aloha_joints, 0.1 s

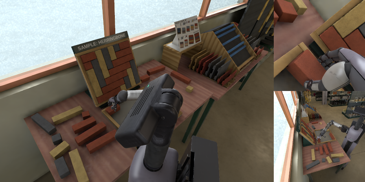R joints 81 103 85 114 -122 -49 53, 411 -446 848, 1 2 -100, 88 -47 0, 42, tips 13 12 105, 18 67 105, 3 67 105, -10 67 102. Torso joints 719. Base. Camera 56 273 1720, 19 -73 -66, -95 -30 6
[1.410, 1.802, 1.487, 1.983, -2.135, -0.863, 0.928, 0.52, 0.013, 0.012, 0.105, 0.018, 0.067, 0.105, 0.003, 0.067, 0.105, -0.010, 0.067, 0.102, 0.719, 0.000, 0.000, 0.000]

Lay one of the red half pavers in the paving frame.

[1.409, 1.796, 1.484, 1.981, -2.141, -0.861, 0.935, 0.34, 0.016, 0.051, 0.091, 0.017, 0.044, 0.100, 0.004, 0.053, 0.102, -0.010, 0.060, 0.101, 0.719, 0.000, 0.000, 0.000]
